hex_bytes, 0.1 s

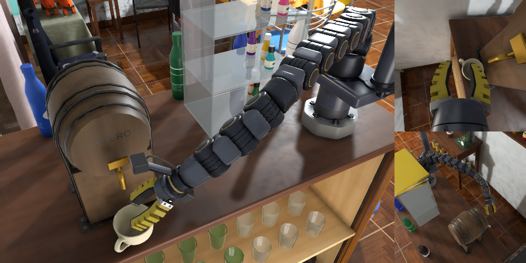R -110 505 382, -75 66 -8, -17 -7 98, 34. Camera 688, -1 65 76, 100 1 0

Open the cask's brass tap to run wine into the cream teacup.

88083E7A47BC861874A31
